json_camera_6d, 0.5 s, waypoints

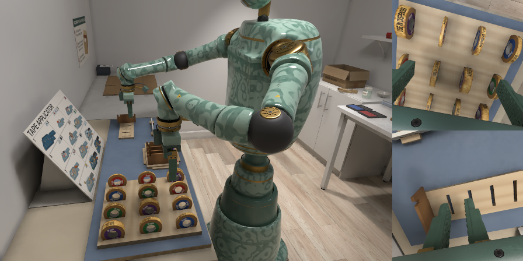R -330 -83 1331, -3 90 43, 21 43 -88, 20. L -79 102 789, -4 90 42, 23 42 -88, 110. Base. Camera 602, 4 -90 -43
{"right": {"position": [-0.330, -0.083, 1.331], "rotation": [0.977, -0.067, 0.200, 0.210, 0.426, -0.880], "gripper": 0.020}, "left": {"position": [-0.079, 0.102, 0.789], "rotation": [0.973, -0.064, 0.220, 0.226, 0.421, -0.878], "gripper": 0.110}, "base": [0.000, 0.000, 0.000]}

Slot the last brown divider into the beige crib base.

{"right": {"position": [-0.366, -0.106, 1.379], "rotation": [0.977, -0.063, 0.202, 0.209, 0.430, -0.878], "gripper": 0.020}, "left": {"position": [-0.079, 0.102, 0.789], "rotation": [0.973, -0.064, 0.220, 0.226, 0.421, -0.878], "gripper": 0.110}, "base": [0.000, 0.000, 0.000]}
